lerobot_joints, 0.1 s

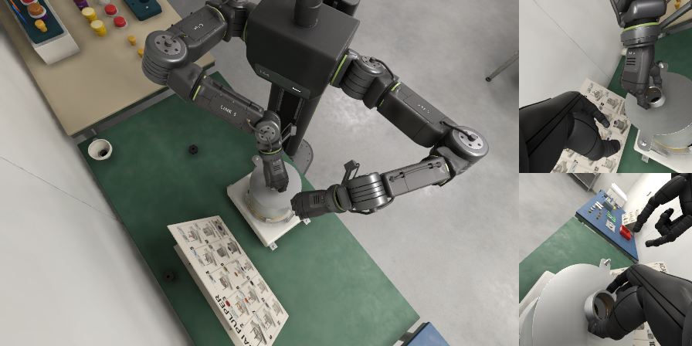R joints 108 7 -106 111 67 -51 67, 403 143 1017, 1 -1 -100, 63 78 0, 25, tips 12 13 105, 12 64 105, 6 38 53, -9 36 47, -18 35 43. L joints 112 73 -100 114 113 -63 -21, 458 238 1102, 0 0 -100, -50 87 0, 12, tips 13 -22 105, 13 -57 105, 5 -37 62, -9 -34 55, -18 -32 50. Torso joints 735. Base. Camera 711 188 1844, -35 -12 -93, -49 87 7
{"right_j1.pos": 108.0, "right_j2.pos": 6.8, "right_j3.pos": -106.1, "right_j4.pos": 110.9, "right_j5.pos": 66.5, "right_j6.pos": -51.1, "right_j7.pos": 66.5, "right_grip.pos": 31, "right_thumb_x.pos": 11.9, "right_thumb_y.pos": 13.1, "right_thumb_z.pos": 104.6, "right_index_x.pos": 11.9, "right_index_y.pos": 63.6, "right_index_z.pos": 105.1, "right_middle_x.pos": 5.7, "right_middle_y.pos": 37.9, "right_middle_z.pos": 52.6, "right_ring_x.pos": -8.7, "right_ring_y.pos": 36.2, "right_ring_z.pos": 46.7, "right_little_x.pos": -18.3, "right_little_y.pos": 35.2, "right_little_z.pos": 43.0, "left_j1.pos": 112.3, "left_j2.pos": 72.7, "left_j3.pos": -100.0, "left_j4.pos": 113.6, "left_j5.pos": 113.3, "left_j6.pos": -62.7, "left_j7.pos": -21.2, "left_grip.pos": 14, "left_thumb_x.pos": 13.0, "left_thumb_y.pos": -22.3, "left_thumb_z.pos": 104.8, "left_index_x.pos": 12.7, "left_index_y.pos": -56.6, "left_index_z.pos": 104.9, "left_middle_x.pos": 5.2, "left_middle_y.pos": -36.5, "left_middle_z.pos": 62.3, "left_ring_x.pos": -8.5, "left_ring_y.pos": -33.6, "left_ring_z.pos": 55.4, "left_little_x.pos": -18.3, "left_little_y.pos": -32.4, "left_little_z.pos": 49.6, "t1.pos": 735.0, "forward.pos": 0.0, "left.pos": 0.0, "turn_left.pos": 0.0}

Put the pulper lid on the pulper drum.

{"right_j1.pos": 107.6, "right_j2.pos": 6.7, "right_j3.pos": -106.5, "right_j4.pos": 110.5, "right_j5.pos": 66.2, "right_j6.pos": -50.8, "right_j7.pos": 66.3, "right_grip.pos": 13, "right_thumb_x.pos": 15.0, "right_thumb_y.pos": 44.2, "right_thumb_z.pos": 95.5, "right_index_x.pos": 16.4, "right_index_y.pos": 34.1, "right_index_z.pos": 95.2, "right_middle_x.pos": 5.7, "right_middle_y.pos": 37.9, "right_middle_z.pos": 52.5, "right_ring_x.pos": -8.9, "right_ring_y.pos": 35.5, "right_ring_z.pos": 47.0, "right_little_x.pos": -18.0, "right_little_y.pos": 35.3, "right_little_z.pos": 43.2, "left_j1.pos": 112.3, "left_j2.pos": 72.5, "left_j3.pos": -100.0, "left_j4.pos": 113.4, "left_j5.pos": 113.4, "left_j6.pos": -62.7, "left_j7.pos": -21.3, "left_grip.pos": 14, "left_thumb_x.pos": 13.1, "left_thumb_y.pos": -22.4, "left_thumb_z.pos": 104.8, "left_index_x.pos": 12.6, "left_index_y.pos": -56.3, "left_index_z.pos": 104.8, "left_middle_x.pos": 4.9, "left_middle_y.pos": -36.3, "left_middle_z.pos": 62.3, "left_ring_x.pos": -8.6, "left_ring_y.pos": -33.5, "left_ring_z.pos": 55.4, "left_little_x.pos": -17.8, "left_little_y.pos": -32.5, "left_little_z.pos": 48.9, "t1.pos": 734.7, "forward.pos": -0.1, "left.pos": 0.1, "turn_left.pos": 0.0}
